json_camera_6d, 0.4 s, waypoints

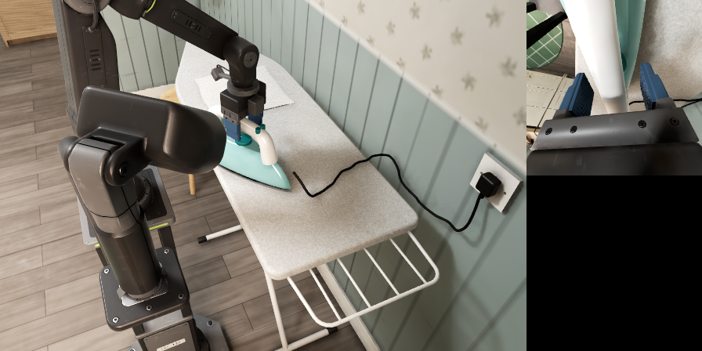R -44 -116 980, 0 72 70, 65 -53 55, 64. Camera 1599, 0 -72 -70
{"arm": {"position": [-0.044, -0.116, 0.980], "rotation": [-0.762, -0.453, 0.462, 0.647, -0.528, 0.549], "gripper": 0.064}}

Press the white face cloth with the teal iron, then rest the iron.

{"arm": {"position": [-0.044, -0.114, 0.982], "rotation": [-0.762, -0.453, 0.463, 0.648, -0.527, 0.550], "gripper": 0.064}}
